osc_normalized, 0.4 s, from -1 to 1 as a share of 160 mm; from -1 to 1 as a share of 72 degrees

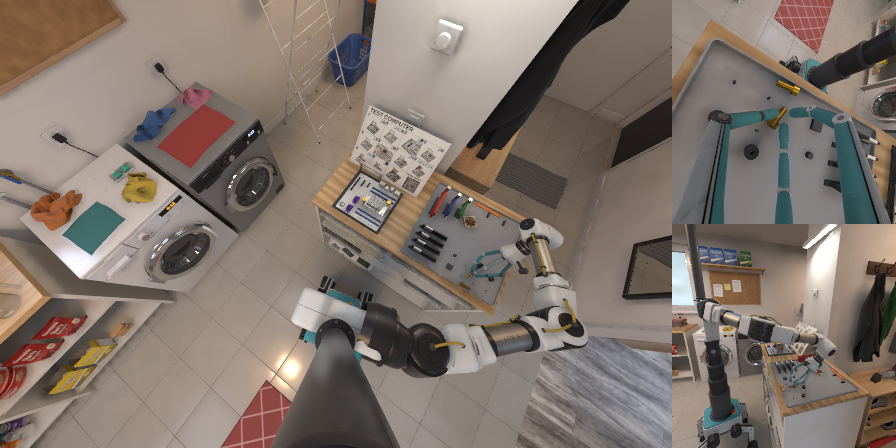R 409 -506 43, -48 35 -80, 33 92 20, 19, tips 0 -16 199, 14 8 200, -13 7 199. Base. Camera 36 8 1063, 33 14 -93, 37 -93 -1

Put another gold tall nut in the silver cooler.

[-0.007, 0.004, -0.028, 0.091, 0.025, 0.068, 0.78, 0.000, 0.000, 0.000, 0.000, 0.000, 0.000, 0.000, 0.000, 0.000, 0.000, 0.000, 0.000]
